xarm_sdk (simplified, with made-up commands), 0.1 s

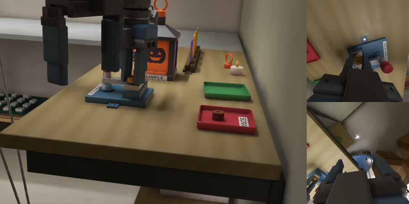R 570 -79 158, 0 0 -100, 0 -100 0, 94. L 426 226 63, 0 -1 -100, -100 5 0, 29. Camera 933 -463 280, -52 80 -31, 83 56 5
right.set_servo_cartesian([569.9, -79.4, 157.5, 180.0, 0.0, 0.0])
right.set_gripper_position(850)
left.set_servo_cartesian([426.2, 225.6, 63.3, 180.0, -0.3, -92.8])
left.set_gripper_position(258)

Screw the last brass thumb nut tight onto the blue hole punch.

right.set_servo_cartesian([570.0, -79.5, 157.5, 180.0, 0.0, 0.0])
left.set_servo_cartesian([426.5, 225.5, 63.0, 180.0, -0.3, -88.7])
left.set_gripper_position(191)
